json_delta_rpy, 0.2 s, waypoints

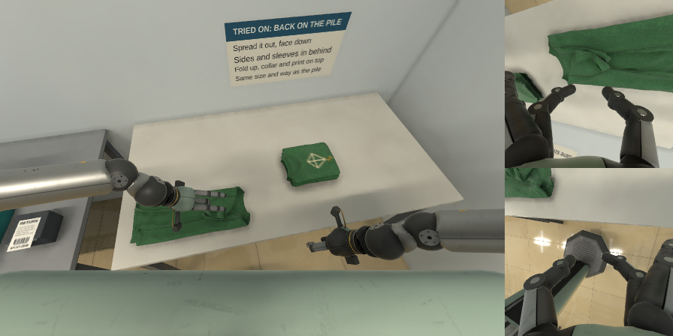R 276 -213 163, 20 35 -92, 35 -90 -27, 40, tips 0 -30 145, 23 103 129, 0 28 146, -23 103 129. L 407 191 165, 24 -27 -93, 7 96 -26, 40, tips 0 30 145, 23 -102 129, 0 -28 146, -23 -102 129. Base. Head 0 57. Camera 122 -2 846, 54 0 -84, 0 -100 0

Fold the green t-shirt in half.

{"right": {"position": {"x": 0.9, "y": 0.9, "z": 0.1}, "thumb": {"thumb_x": 0.0, "thumb_y": -0.2, "thumb_z": -0.2}, "index": {"index_x": 0.0, "index_y": 0.1, "index_z": -0.1}, "middle": {"middle_x": 0.0, "middle_y": 0.5, "middle_z": -0.2}, "ring": {"ring_x": 0.0, "ring_y": -0.7, "ring_z": 0.3}}, "left": {"position": {"x": 0.7, "y": 0.8, "z": -0.4}, "rotation": {"roll": 0.0, "pitch": 0.1, "yaw": 0.0}, "thumb": {"thumb_x": 0.0, "thumb_y": 0.4, "thumb_z": -0.2}, "index": {"index_x": 0.0, "index_y": 0.2, "index_z": 0.5}, "middle": {"middle_x": 0.0, "middle_y": -0.6, "middle_z": -0.2}, "ring": {"ring_x": 0.0, "ring_y": -0.1, "ring_z": -0.1}}, "base": {"forward": -0.6, "left": -0.4, "turn_left": 0.0}}
